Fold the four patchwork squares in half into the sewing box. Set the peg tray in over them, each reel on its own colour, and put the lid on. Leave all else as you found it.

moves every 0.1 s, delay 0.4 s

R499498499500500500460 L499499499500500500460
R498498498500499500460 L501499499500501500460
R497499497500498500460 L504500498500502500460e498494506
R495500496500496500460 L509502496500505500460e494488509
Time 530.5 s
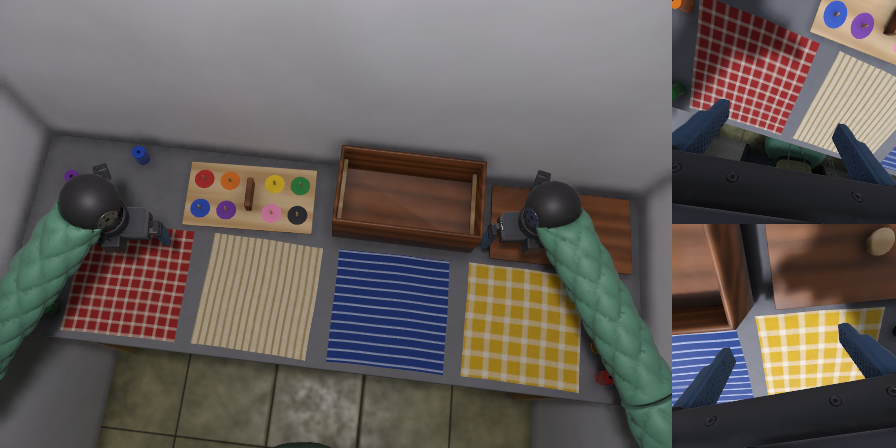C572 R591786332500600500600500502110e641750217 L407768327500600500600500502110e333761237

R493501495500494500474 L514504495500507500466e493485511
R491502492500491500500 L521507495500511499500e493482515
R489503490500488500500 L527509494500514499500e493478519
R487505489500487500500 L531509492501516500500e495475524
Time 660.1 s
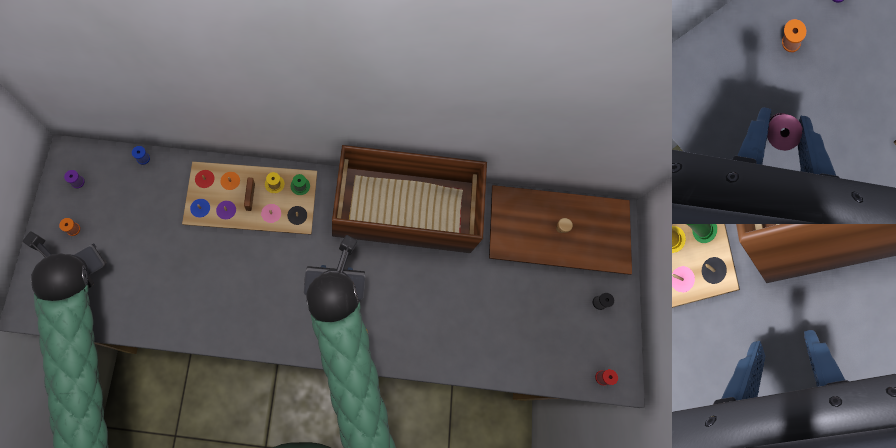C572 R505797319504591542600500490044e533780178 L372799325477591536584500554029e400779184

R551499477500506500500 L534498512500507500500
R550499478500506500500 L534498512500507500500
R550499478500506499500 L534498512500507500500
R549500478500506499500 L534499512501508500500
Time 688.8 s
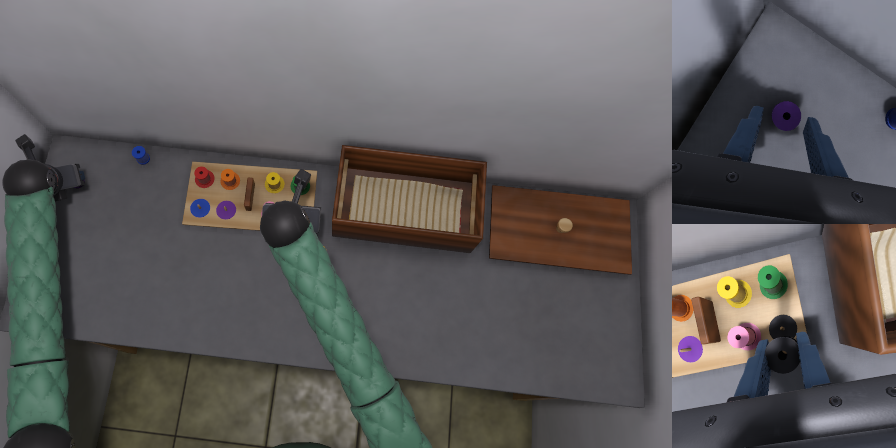C572 R480800355503591542600500493028e538773222 L350813377491591541597500522044e378764229

R501508499 L501501501
L501500500
R501500499
hold
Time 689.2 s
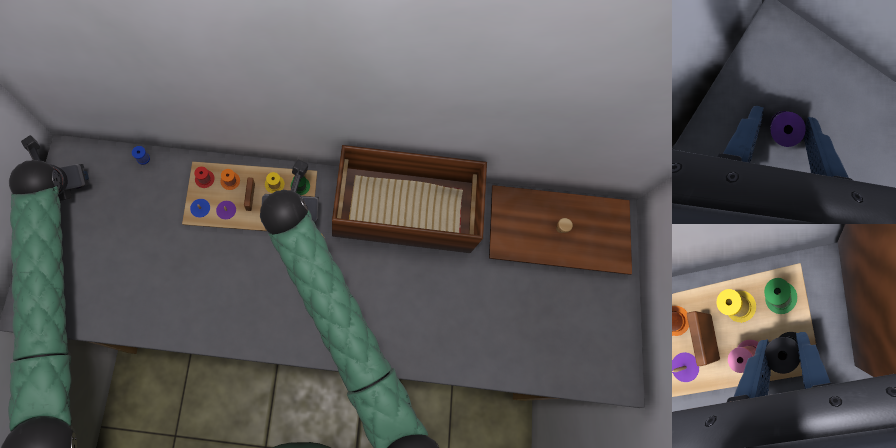C572 R479807361503591542600500494028e536772225 L350818379491591541597500522044e379763232

hold
hold
hold
hold
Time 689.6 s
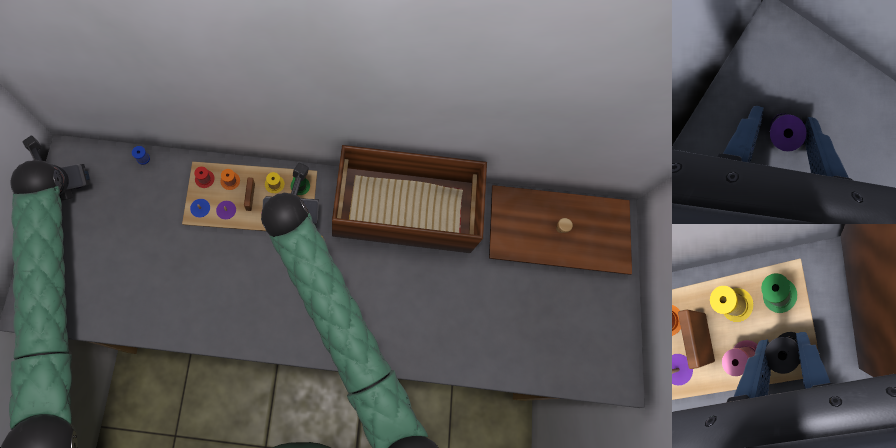C572 R479810361502591542600500494028e536772225 L350820380491591541597500522044e379763232

R502498499 L502497499
L503497499
R502499499
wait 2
R501498498
R501500497
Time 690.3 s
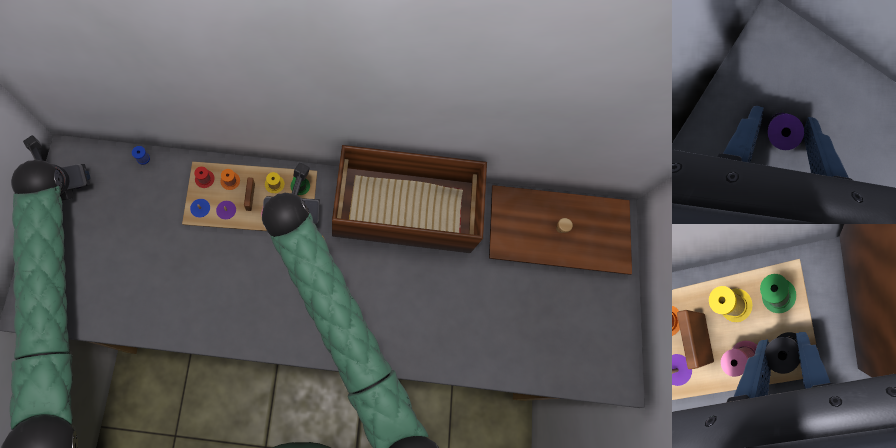C572 R479810361502591542600500494028e536772225 L350819380491591541597500522044e379763232

R501502495e502499504
R501503496
R501504498
R501504499
R501504499
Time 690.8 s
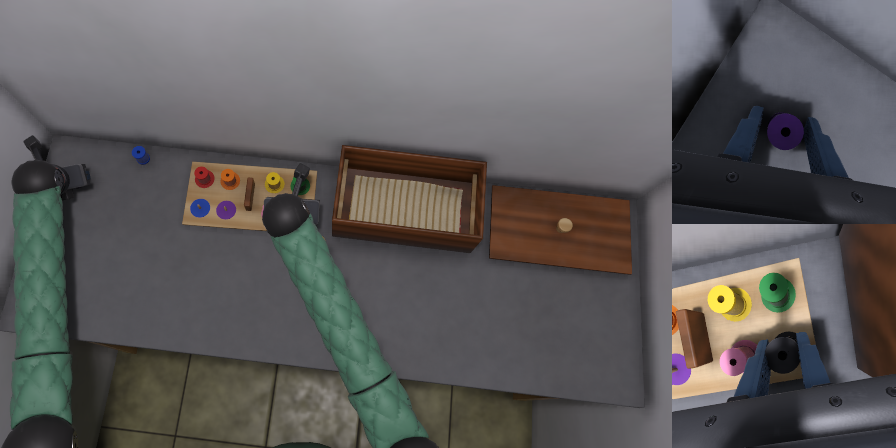C572 R480810360502591542600500494028e536772224 L350819380491591541597500522044e379763232

R501504500
R501504500
R501504499
R501504499
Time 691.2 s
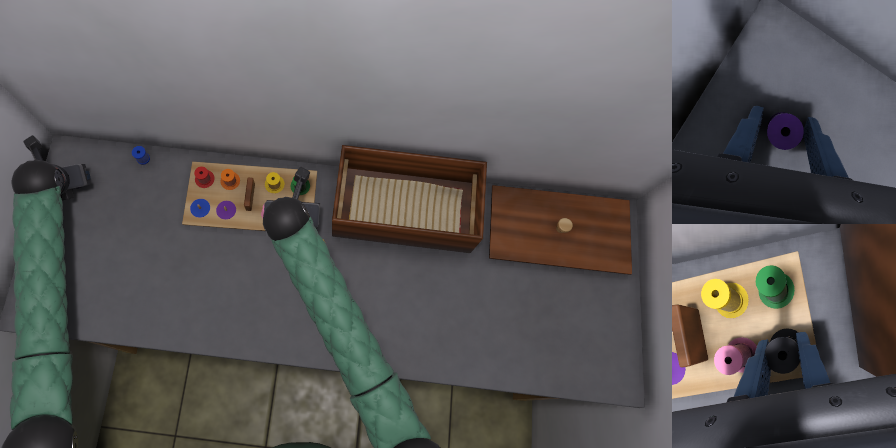C572 R480812359502591542600500494028e537773224 L350819380491591541597500522044e379763232

R501504499
R501504499
R500504499
R500504499
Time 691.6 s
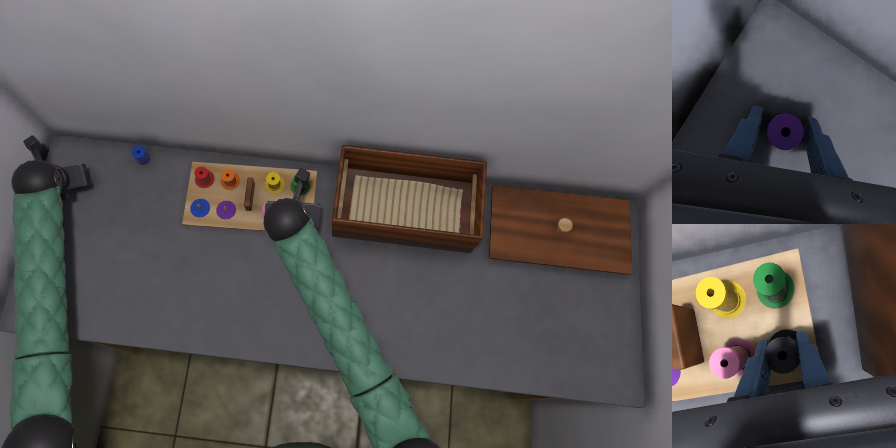C572 R480815360502591542600500494028e537773224 L350819380491591541597500522044e379763232

R501502499
hold
R501499499
hold
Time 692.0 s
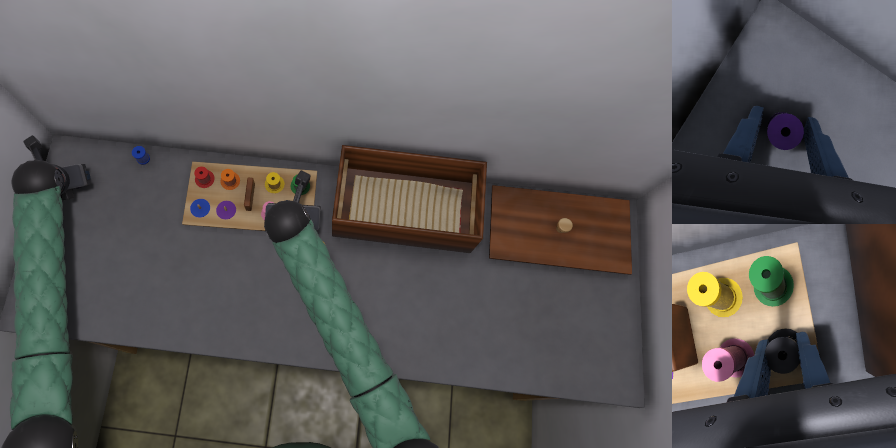C572 R480817359502591542600500494028e537773224 L350819380491591541597500522044e379763232

hold
R501499499500500500516 L500498499500500501482
hold
hold
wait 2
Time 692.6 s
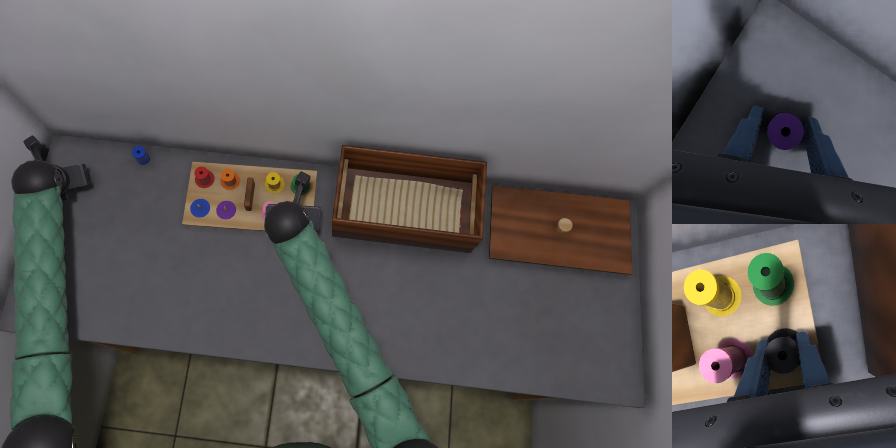C572 R480818359502591542600500494028e537773223 L350819380491591541597500522044e379763232

hold
R501497499 L501496499500500500497
R501495499 L501493499
R501491498 L501488499
R500487498 L501483499
R500482497 L501477499
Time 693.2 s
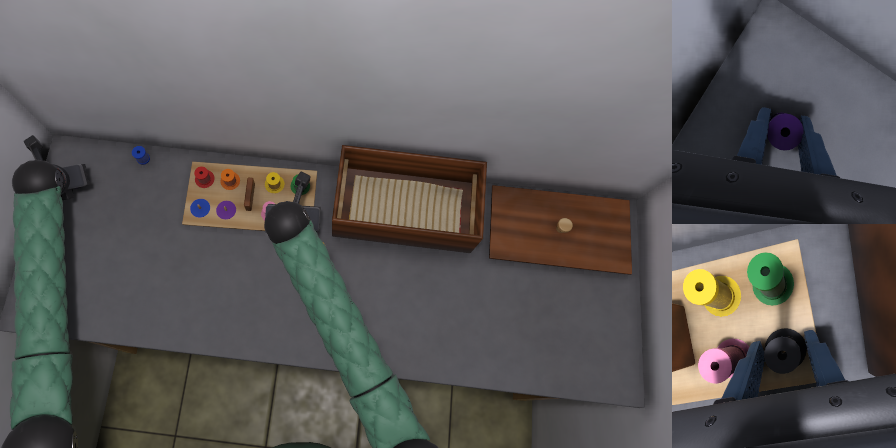C572 R480818359502591542600500494044e537773223 L350819380490591541597500522029e379763232

R501476496 L502470499
R501471494 L508467497
R502469492 L517468496500502500500
R504469489 L529475494500503500500
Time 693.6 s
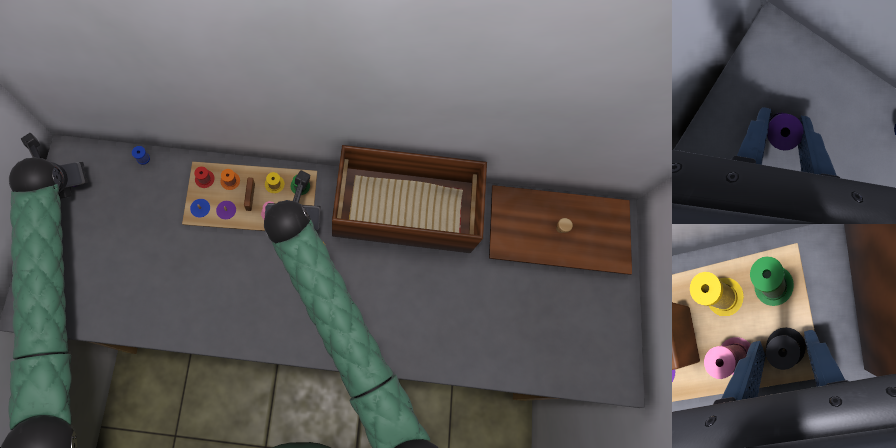C572 R480815359502591542600500494044e537773223 L350815380490591541597500522029e379763232

R507471485499500500500 L540485492500505500500
R509475481497500500500 L547494490500506500500
R510480480497500500500 L548498490500506500500e521507496
R509485481498501500500 L549498490500506500500
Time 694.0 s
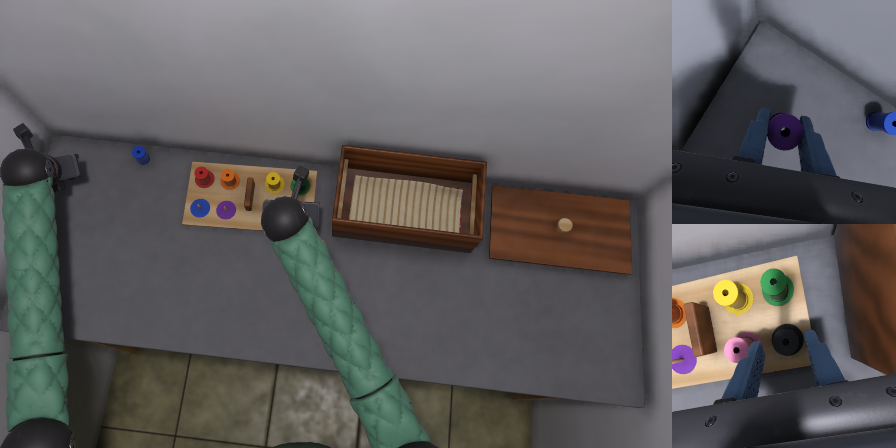C572 R480804357502591542600500494044e538773223 L353803379491591541598500521029e378763231

R508488484498501500500 L549498490500506500500
R506491488 L548499489500506500500
R504494492499500500500 L549499489500506499500
R502497495499500500500 L549499490500506499500
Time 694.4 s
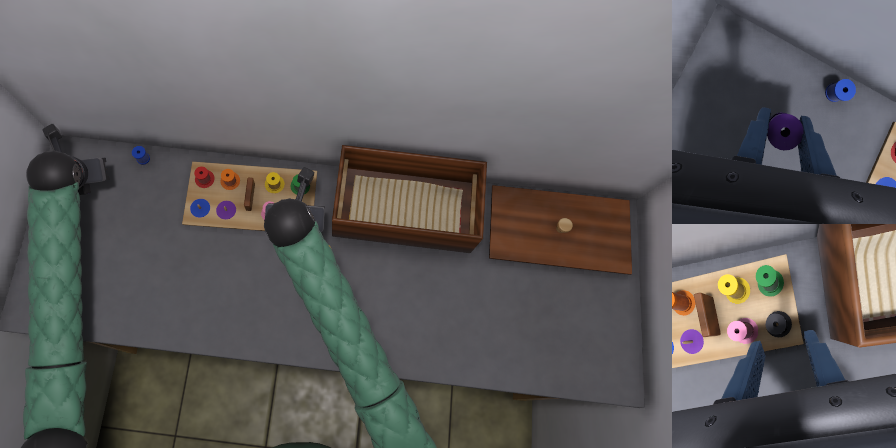C572 R483794350502592540600500495044e540774220 L372800376494591542599501514029e385767227

L548499490500506500500
L550499489500507500500
L549498489500506500500
L550498489500506500500
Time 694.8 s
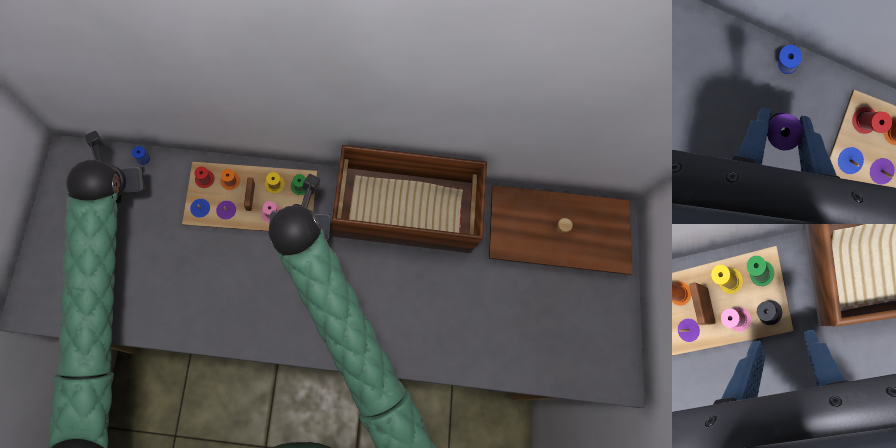C572 R485790345503592538600500494044e541775217 L392800372498591542600500505029e393770223

L549498490500506500500
L546500490500506500500
L542501490500506500500
L534505492500505500500
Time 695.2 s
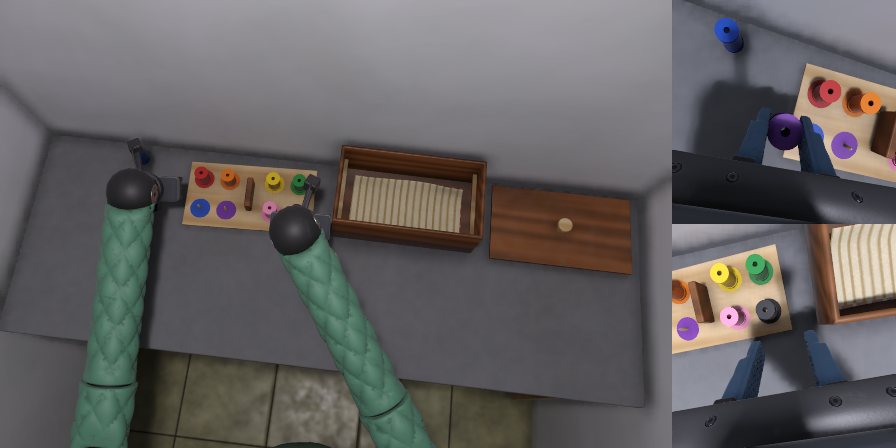C572 R485790344503593537600500494044e541775217 L412800368502591542600500496029e400772220

L524512495
L515517496
L506519498
L501516499
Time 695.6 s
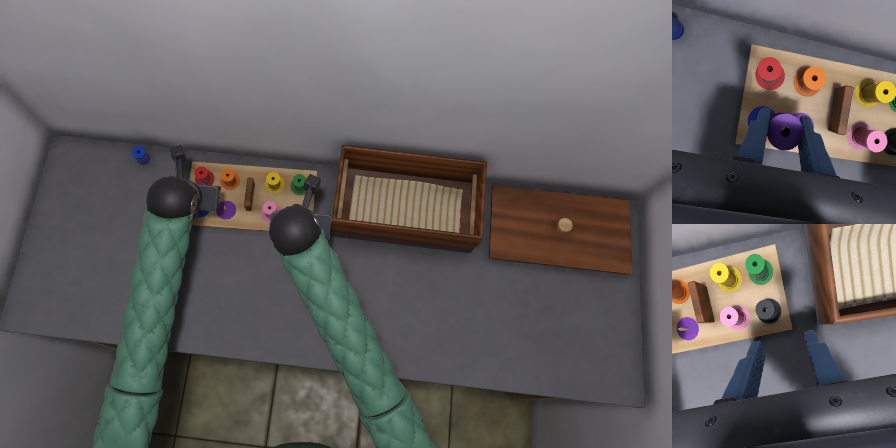C572 R486790344503593537600500494044e541775217 L432800364505591542599501487029e407773218

L499510499
L500505499
L500501499
hold
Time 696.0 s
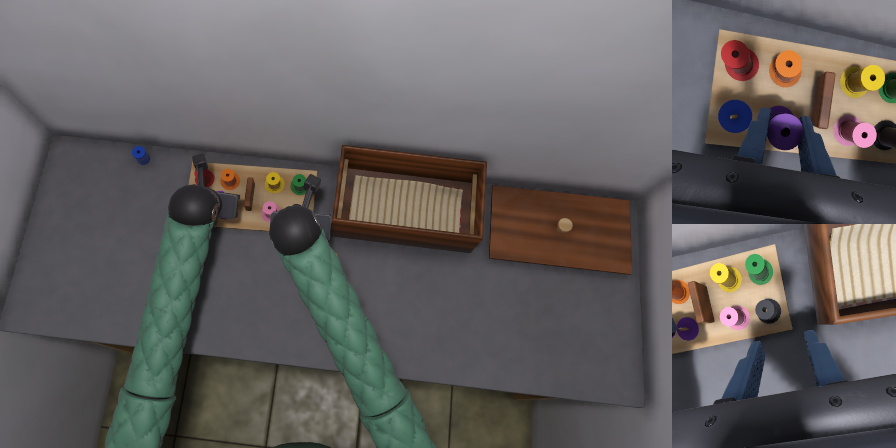C572 R486790344503593537600500494044e541775217 L439807363506591542599500485029e410774217

hold
L500498499
hold
L499498499
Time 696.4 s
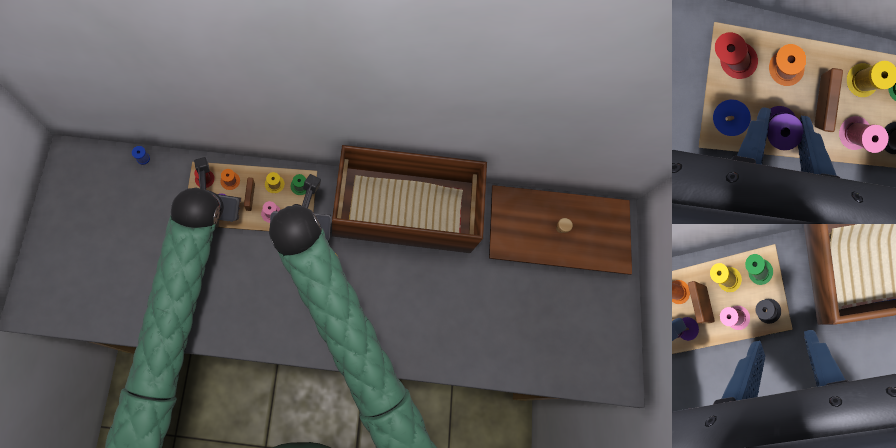C572 R486790344503593537600500494044e541775217 L439811363506591542599500485029e410774216

hold
L499499499
L500499499
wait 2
L501499499
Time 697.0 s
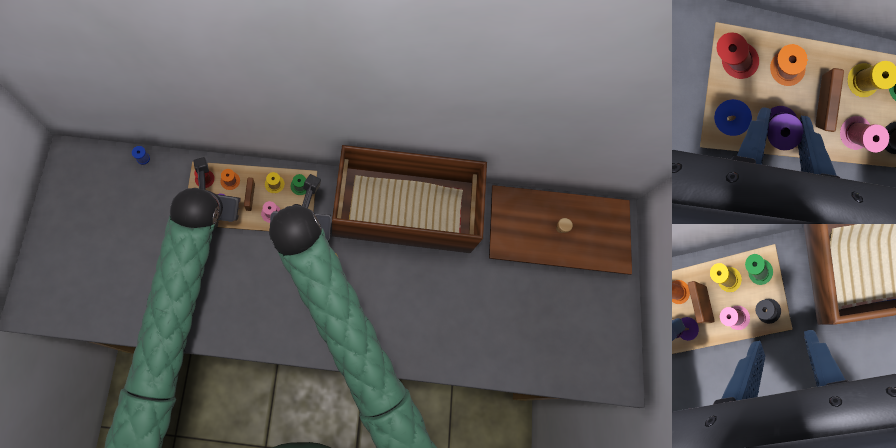C572 R486790344503593537600500494044e541775217 L439811363506591542599500485029e410774216

L502501498
L502503498
L501504499
L500504499
L500503499
L500503499500501500500
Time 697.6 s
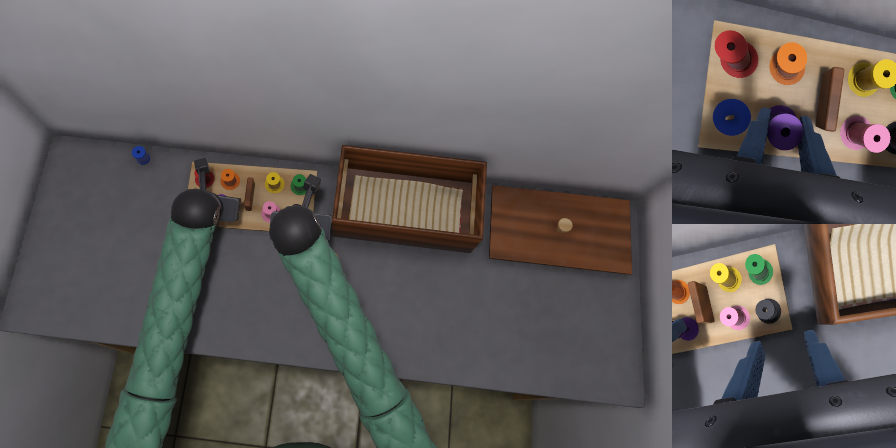C572 R486790344503593537600500494044e541775217 L439812362506591542599500485029e410774216

L500503499
L500504499
L500503499
L500503499
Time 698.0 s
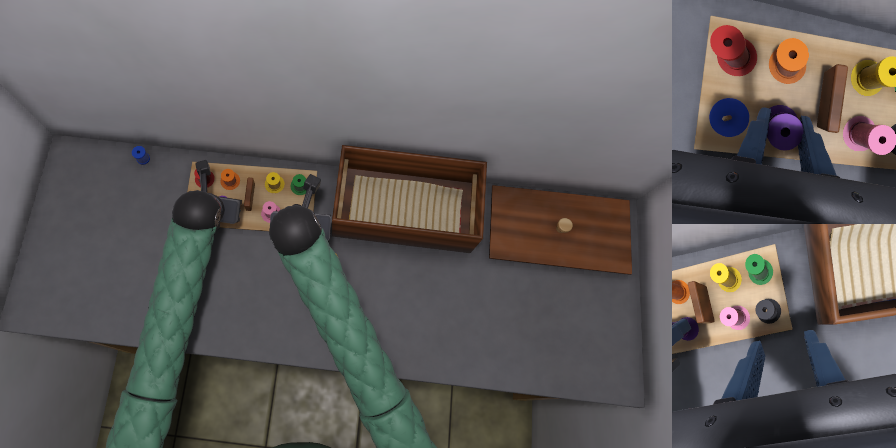C572 R486790344503593537600500494044e541775217 L439814363506591542599500485029e410774216

L500503499
L500503499
L500503499
L500502499
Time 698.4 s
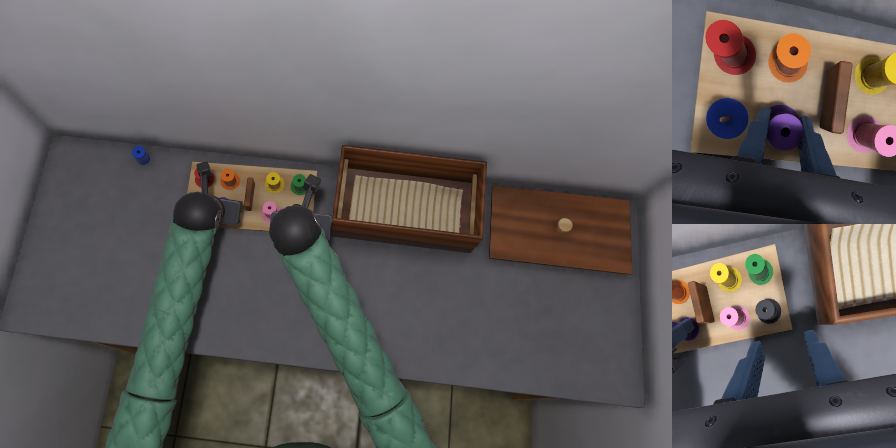C572 R486790344503593537600500494044e541775217 L439816363506591542599500484029e410774216

hold
hold
L501498499500500500515
hold
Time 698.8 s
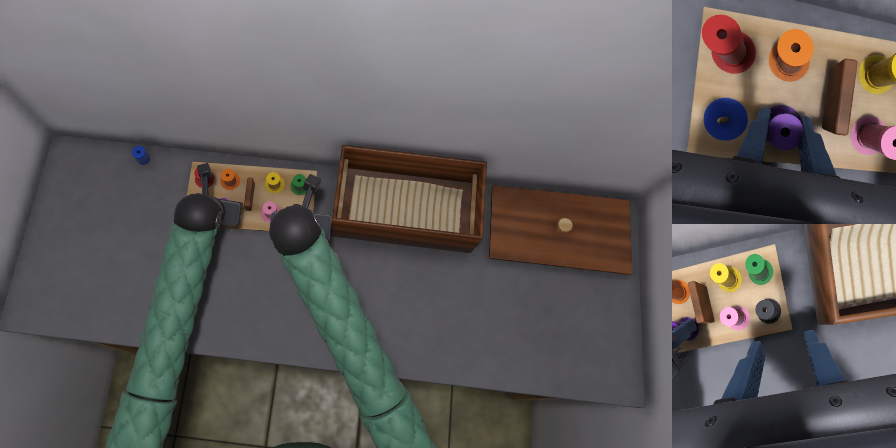C572 R486790344503593537600500494044e541775217 L439818363506591542599500484029e410774216

hold
L500499499
hold
L500497499
L500493498
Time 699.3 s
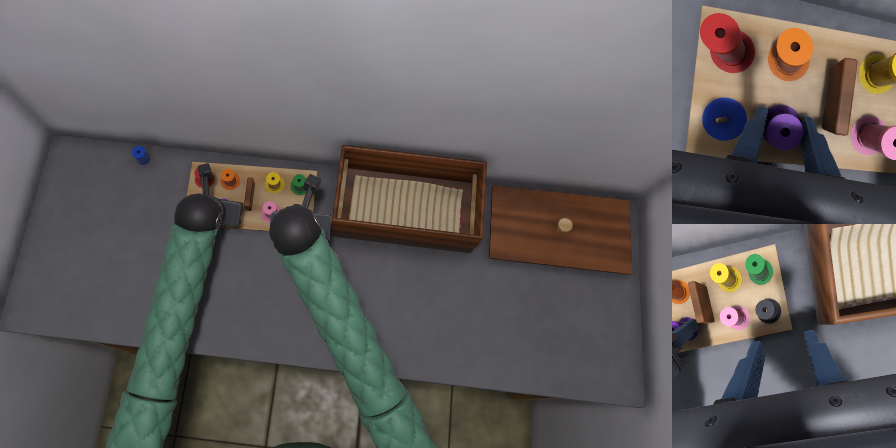C572 R486790344503593537600500494044e541775217 L439818363506591541599500484044e410774216

L500488497
L500483497
L499476497
L498471496
L494469498
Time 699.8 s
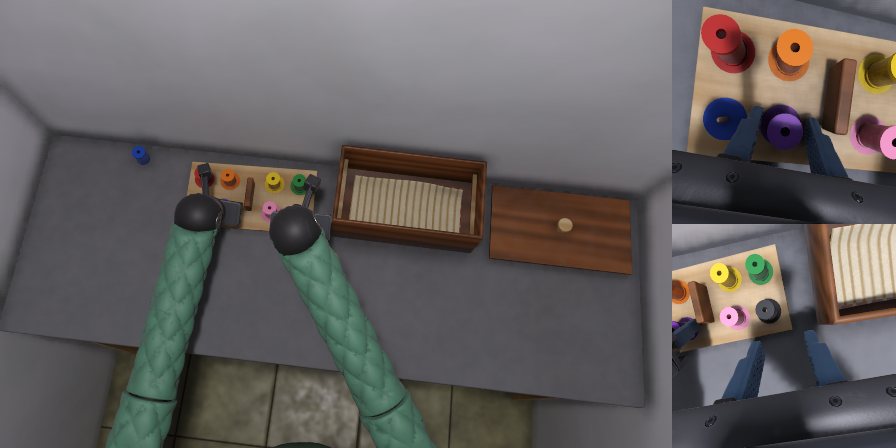C572 R486790344503593537600500494044e541775217 L439817362506591542599500484044e410775216

L489470501
L479478507500499500500
L470487513
L462494518500498500500
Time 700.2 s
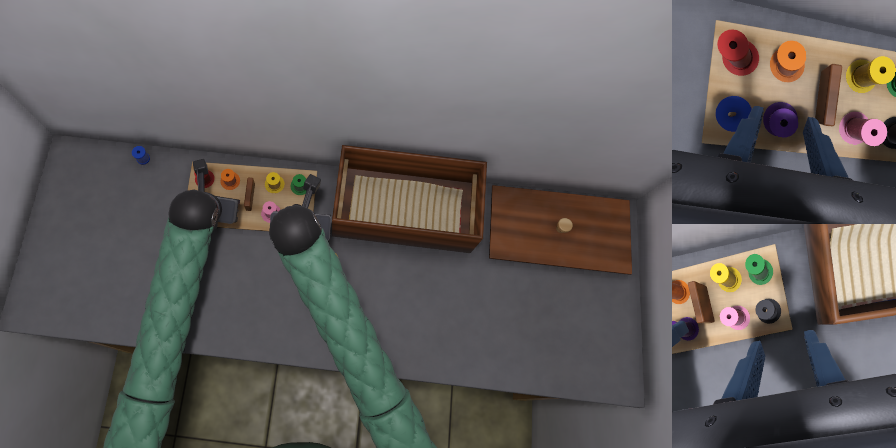C572 R486790344503593537600500494044e541775217 L438808361506591542599500484044e409775215

L460498519
L459499520
L459498520500499500500
R501498499 L460499519
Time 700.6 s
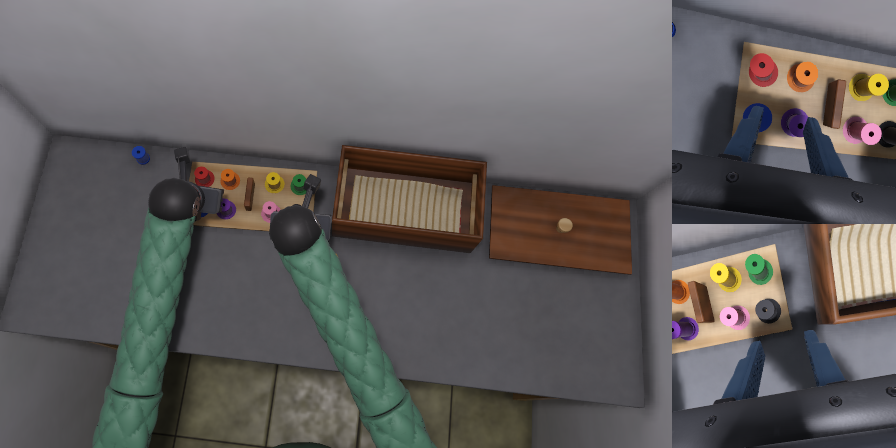C572 R486790344503593537600500494044e541775217 L430799364506591542599500485044e405773219

L459499520501498500500e487489521
L460500520
L463501519500499500500
L468504518500499500500
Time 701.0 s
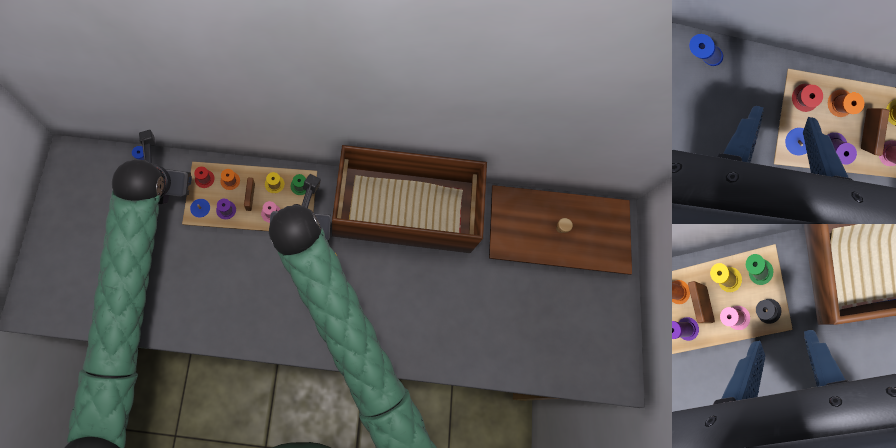C572 R485790345503593537600500494044e541775217 L413799373506591541599500487044e397770225

L474509517
L485515515
L491519514
L497521513
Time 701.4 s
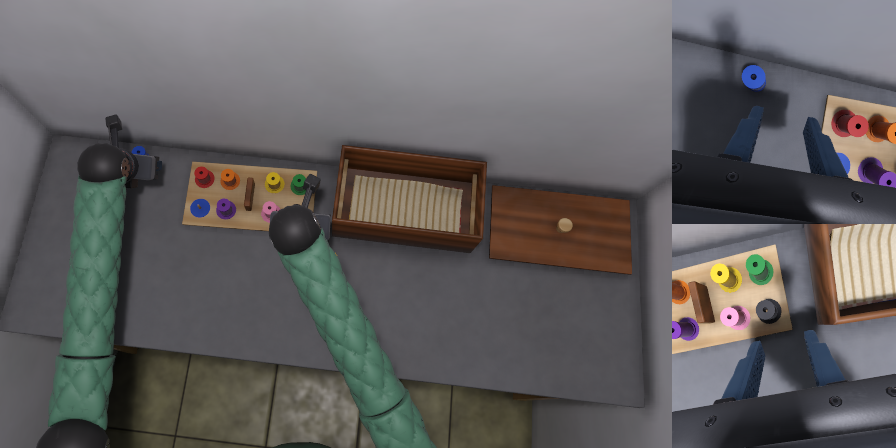C572 R485790345503593537600500494044e541775217 L396800381505591542599500489044e390766232

L500523511
L502520509
L502518508
L502513506
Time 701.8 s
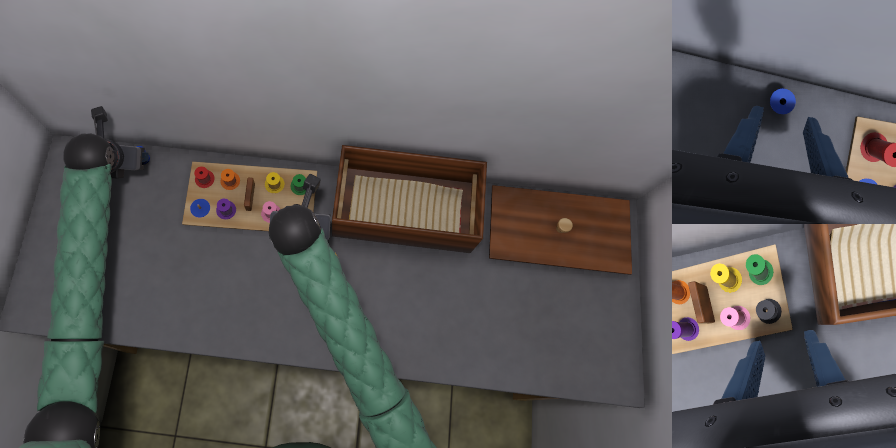C572 R485790345503593537600500494044e542775217 L387807389505591542599499490044e388762239

L501507503
L501502501
hold
hold
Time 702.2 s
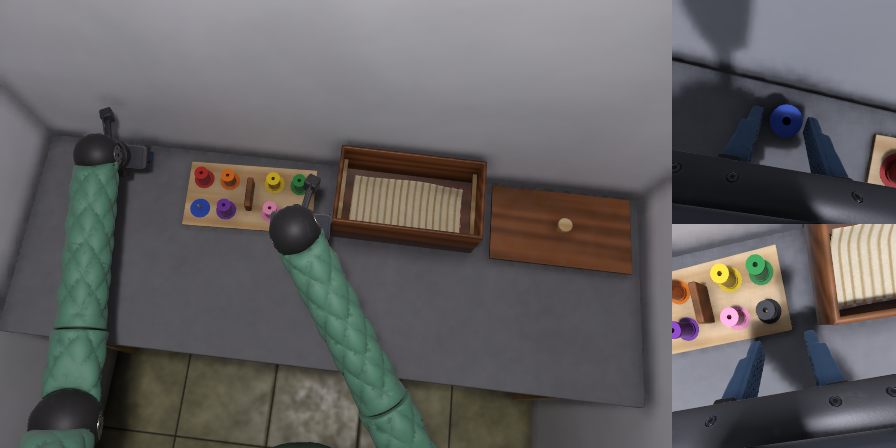C572 R485790345503593537600500494044e541775217 L387817393505591542599499490044e390760243

hold
hold
hold
hold
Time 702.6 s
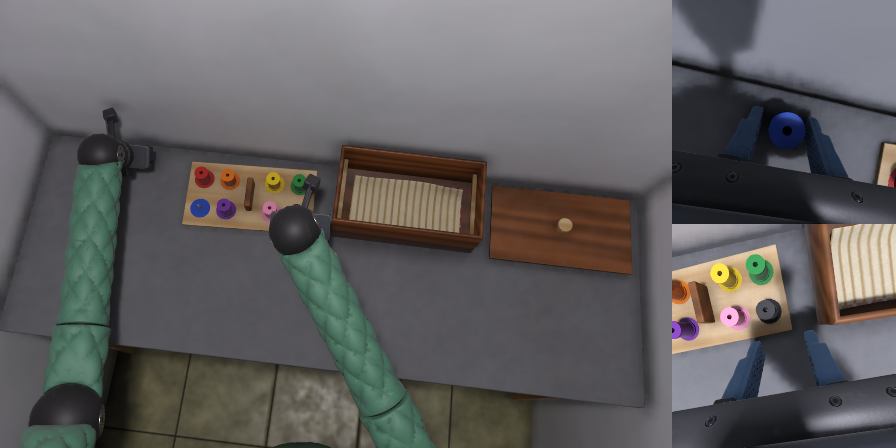C572 R485790345503593537600500494044e541775217 L387819395505591542599500490044e390759245

L502497499
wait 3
L500498499500499500482
hold
L501498499
hold
L501497499
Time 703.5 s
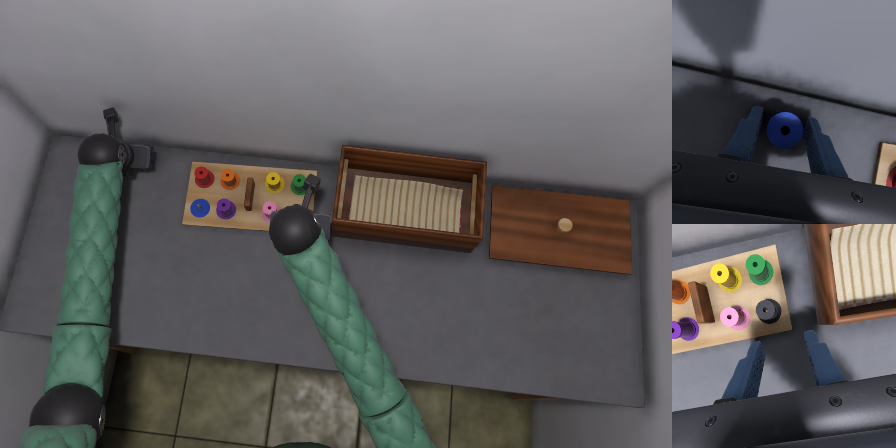C572 R485790345503593537600500494044e541775217 L388819395505591542599500490044e390759245

L501494499500500500497
L501490499
L501483498
L501477498
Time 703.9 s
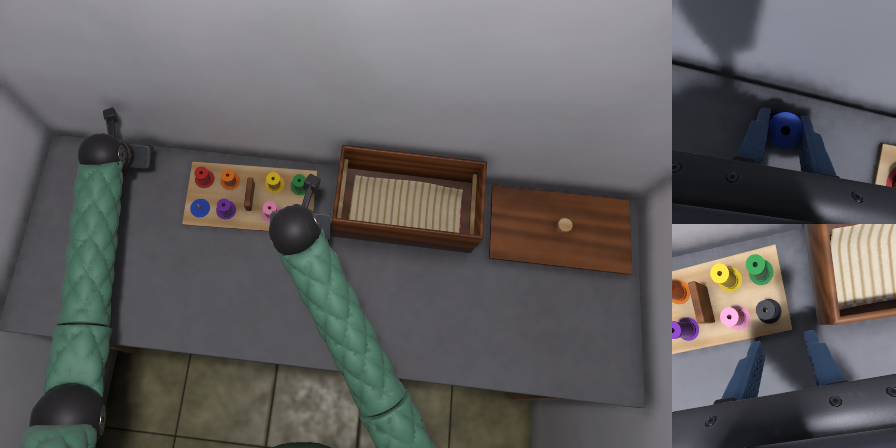C572 R485790345503593537600500494044e541775217 L388819395505591542600499490029e390759245

L501470499
L504467497
L510469491
L518475484500501500500
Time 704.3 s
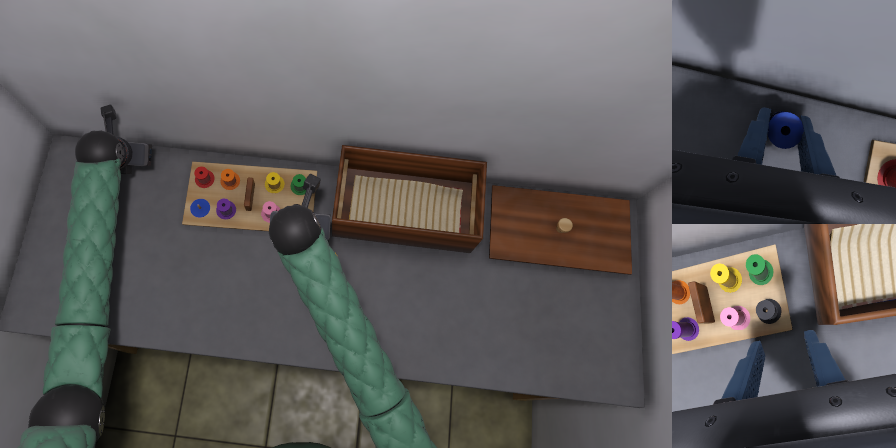C572 R485790345503593537600500494044e541775217 L388815394505591542600499490029e390759244

L527484477
L533492472500502500500
L536497470
L535499469500501501500
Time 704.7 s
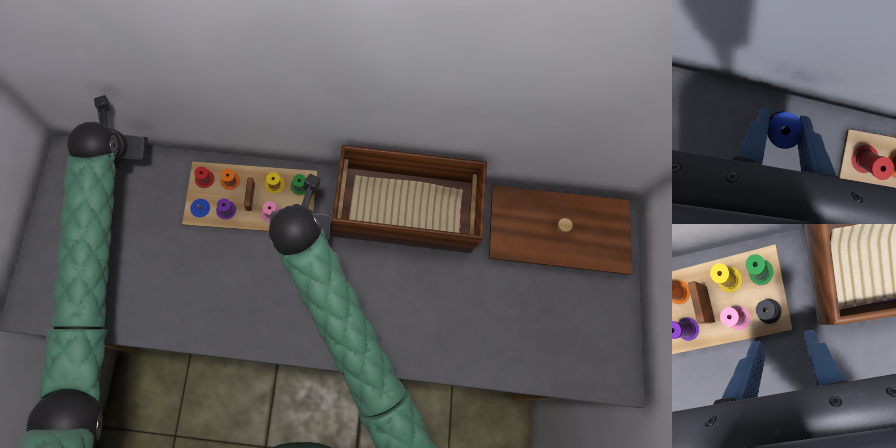C572 R485790345503593537600500494044e541775217 L390802392505591542600499490029e389760243

L535500469500501500500
L535499470500502500500e518511480
L535499470e518510481
L532502473500501500500
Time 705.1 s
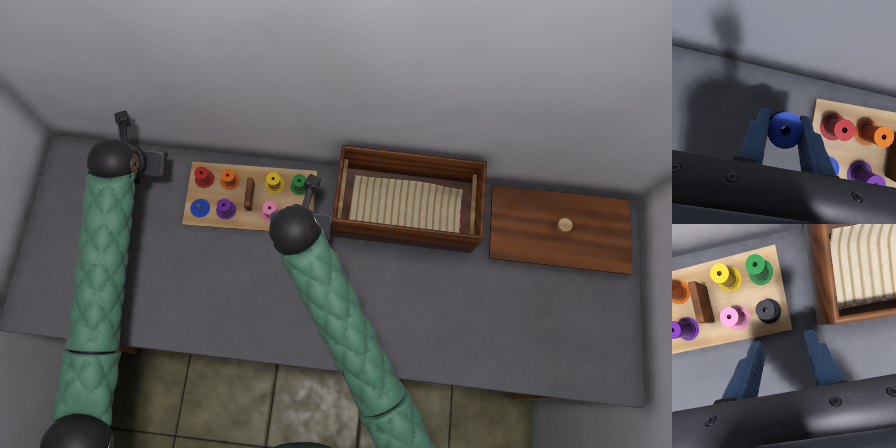C572 R486790344503593537600500494044e541775217 L404800381505591542599500488029e393766233

L525509479500501500500
L516516486
L508520492
L503519497
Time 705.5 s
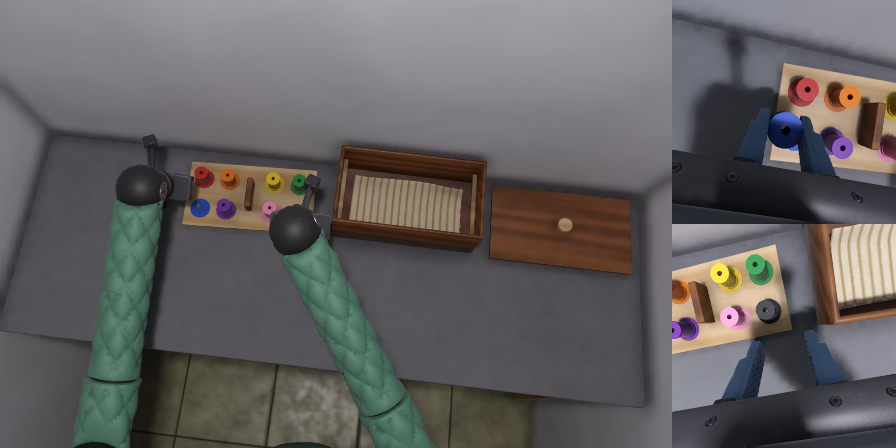C572 R485790345503593537600500494044e541775217 L418800368506591542599500486029e399771223

L500513499
L500507499
hold
hold
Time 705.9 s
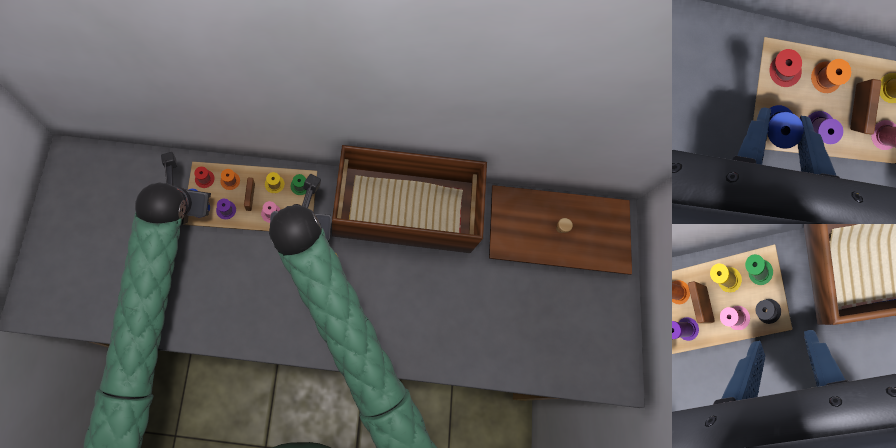C572 R486790345503593537600500494044e541775217 L424807364506591542599500486029e403774216

hold
hold
L500499499
L500500499
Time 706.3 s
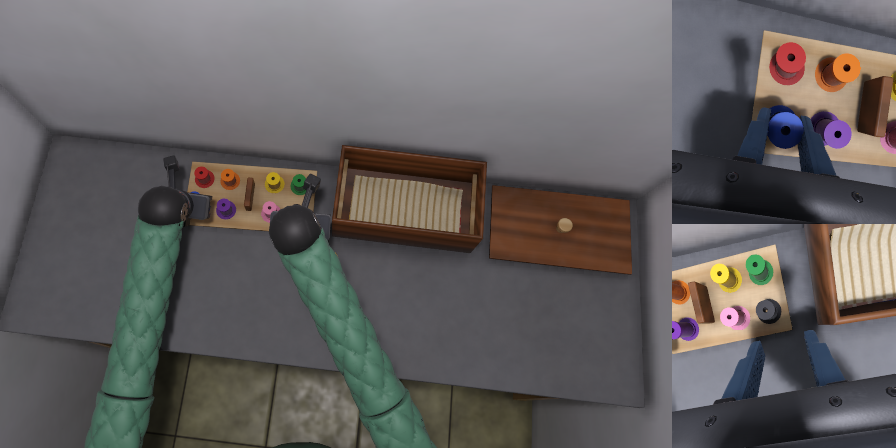C572 R485790345503593537600500494044e541775217 L424811364506591542599500485029e403774216

L500501499
L500503498
L501504498
L501504499
L501503499
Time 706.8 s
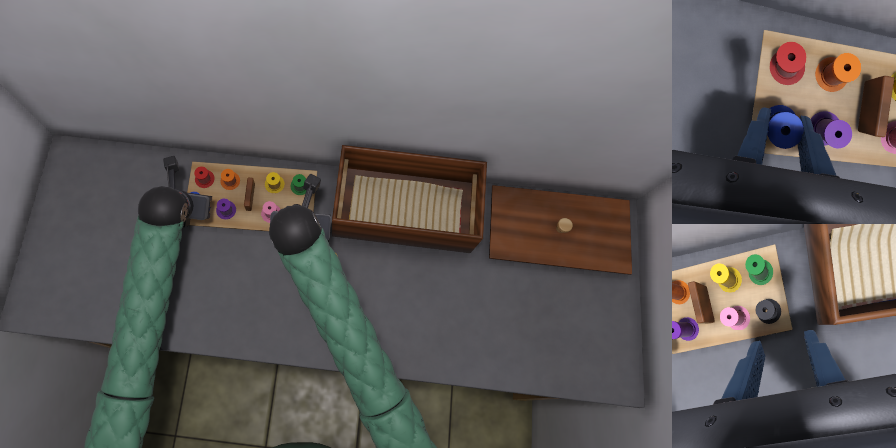C572 R486790345503593537600500494044e541775217 L424811364506591542599500485029e403774216

L500503499
L500504499
L500504499
L501504499
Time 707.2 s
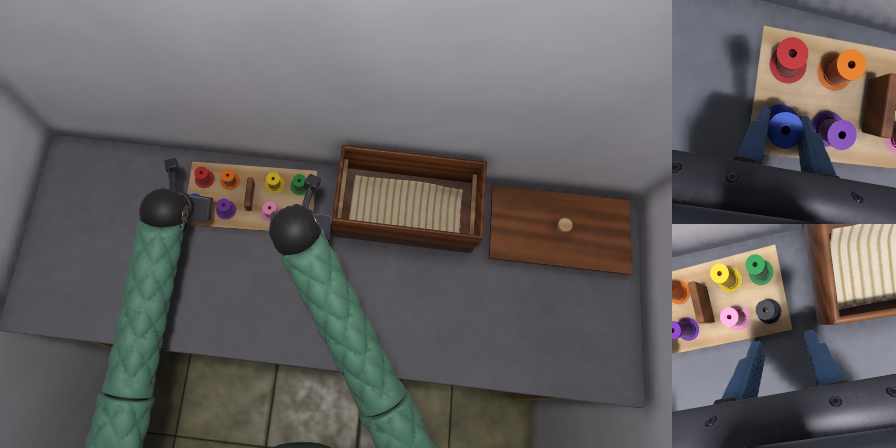C572 R486790345503593537600500494044e541775217 L424813363506591542599500485029e403774215

L501503499
L501503499
L501503499
L501503499
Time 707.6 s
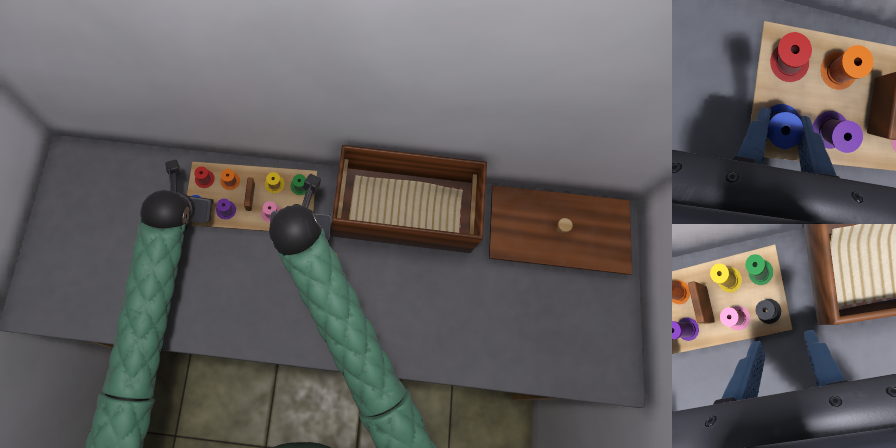C572 R486790345503593537600500494044e541775217 L424816363506591542599500485029e403774215

L500501499
hold
hold
hold
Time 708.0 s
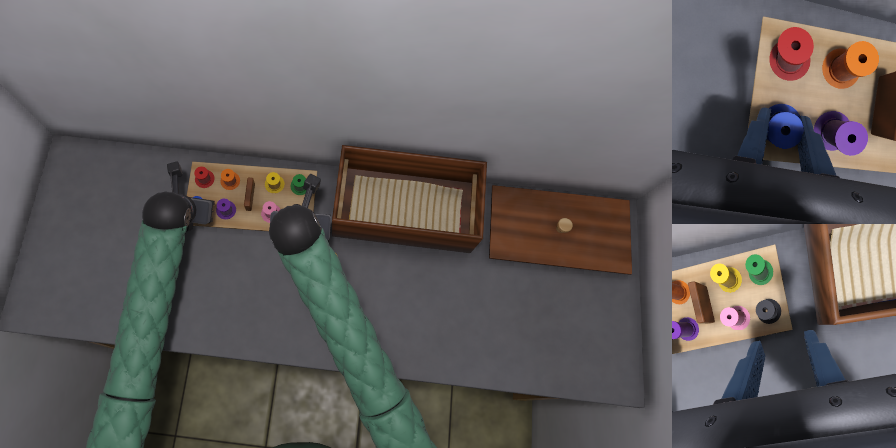C572 R486790345503593537600500494044e541775217 L424818363506591542599500485029e403774215

hold
R500499499500500500507 L501499499500500500513
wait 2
R501498499
R502498499
R505498498e504498505 L500497499
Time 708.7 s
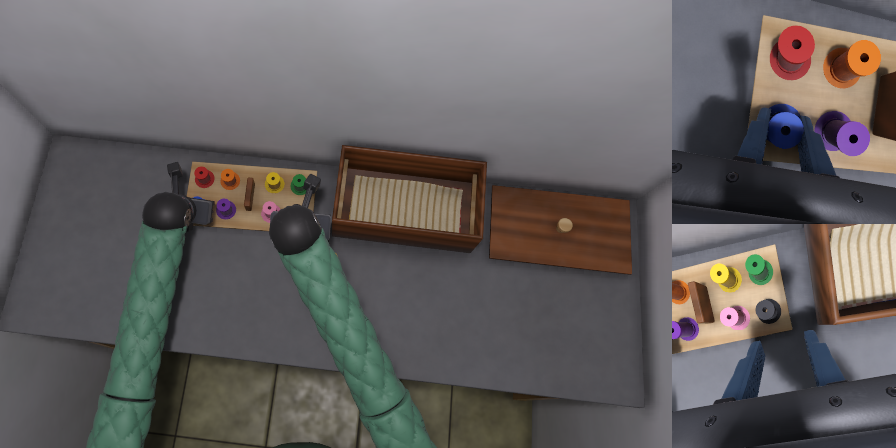C572 R486790345503593537600500494044e541775217 L424818363506591542599500485030e403774215

R509497496499500500500e507499504 L500495499
R516495495498501501500 L500492499
R523494493497501501500 L501490498
R530493492496501500500 L500487498
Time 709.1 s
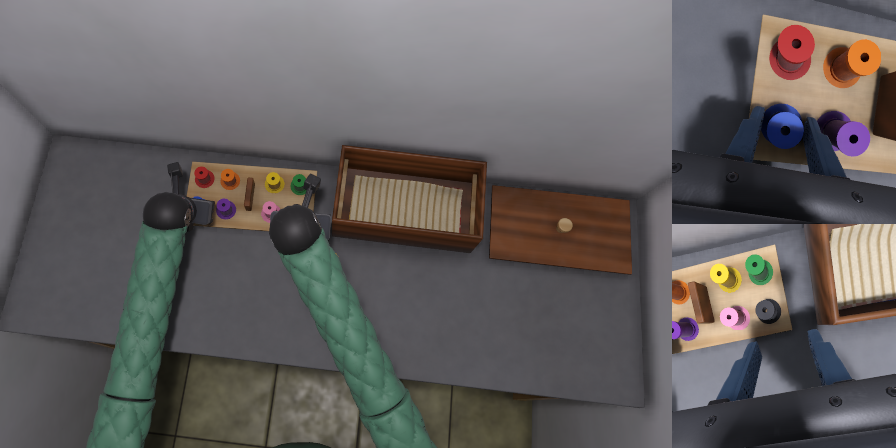C572 R486790345503593537600500494051e541775217 L424818363506591542599500485042e403774215

R537492490495501500500 L500485497
R543491489494502501500 L500482497
R548490488494502501500 L501480497
R551491489493502501500 L502478498
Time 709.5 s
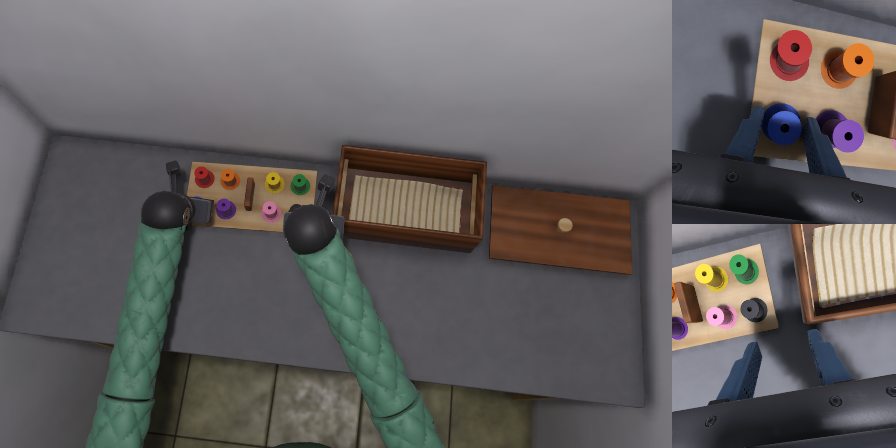C572 R493789342502594534600500493051e545775216 L424815363506591542599500485042e403774215

R551493490494502501500 L504479498499500500500
R552494493496501500500 L508480499
R551495495498500500500 L513484499498499500500
R552496498 L519489500497498501500
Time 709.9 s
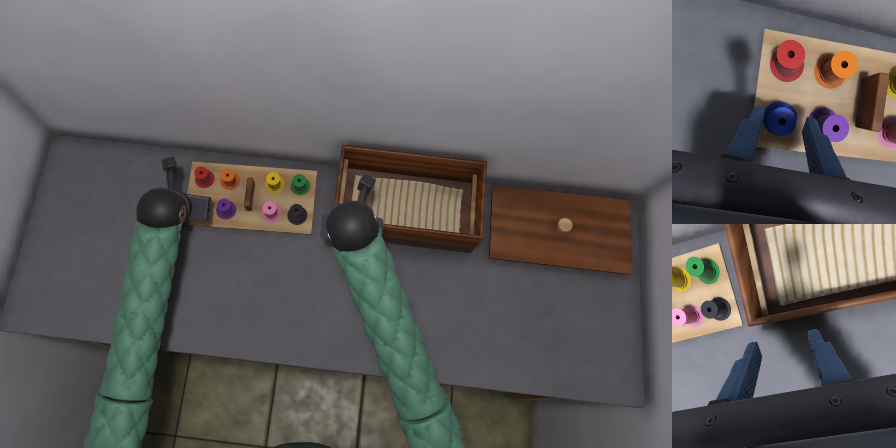C572 R512785338502596526600500491051e554775214 L424808362506591542599500485042e402774215

R552497499 L523493500496498501500
R551498500 L525496501495498501500
R551499501 L526498502495498500500
R552499501 L527499503495498500500
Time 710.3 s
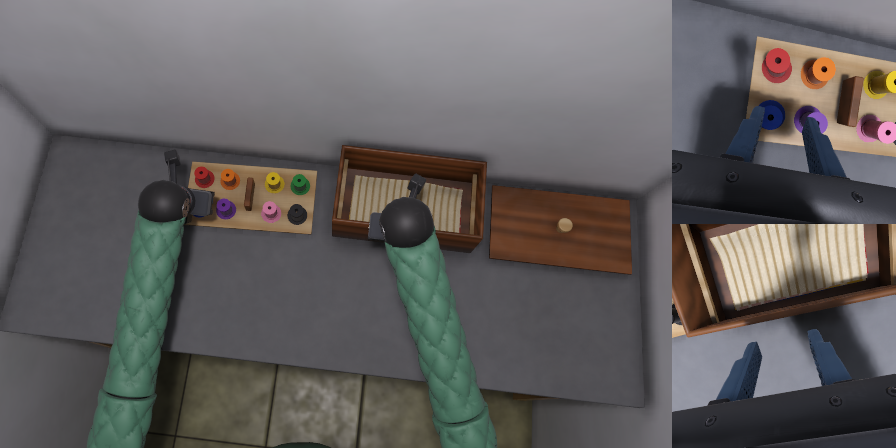C572 R534783336501598521599501489051e565773211 L428801362506592540599500486042e404774217

R552498501 L525500502495498500500
R550497501 L523501502496498501500
R549498501 L518504502496498501500
R550498501 L515506503497499500500
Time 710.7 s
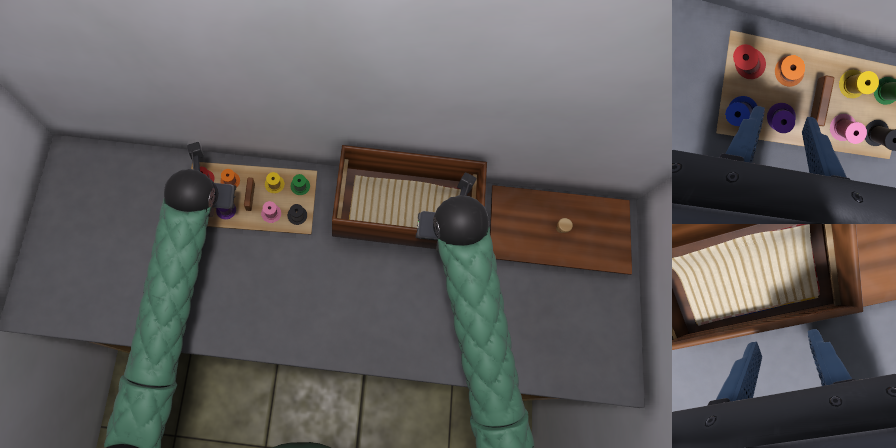C572 R556783337501598521599501489051e577771208 L439800363504594533599500490042e411773222

R551498501 L511509503498499500500
R549500502 L508511503
R550502503 L505513504
R550505504 L502514504
